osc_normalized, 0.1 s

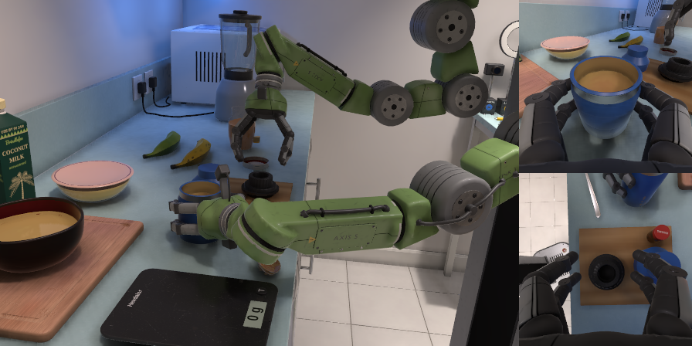R 501 -152 102, 16 42 -89, 93 -36 0, 78, tips 19 -47 146, 18 47 147, -18 48 147, -18 -48 147. L 650 1 51, 25 -93 -27, -96 -26 0, 76, tips 19 46 147, 18 -46 146, -18 -47 147, -18 48 147. Base. Camera 745 843 437, -22 -91 -34, -97 22 4

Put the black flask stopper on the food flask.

[0.001, 0.002, -0.071, 0.000, 0.000, 0.000, -0.14, 0.000, 0.000, 0.000, 0.000, -0.010, 0.000, 0.000, -0.013, 0.000, 0.000, 0.013, 0.000, 0.000, 0.000, 0.000, 0.000, 0.000, 0.000, 0.03, 0.000, 0.000, 0.000, 0.000, 0.000, 0.000, 0.000, 0.000, 0.000, 0.000, 0.000, 0.000, 0.000, 0.000, 0.000]
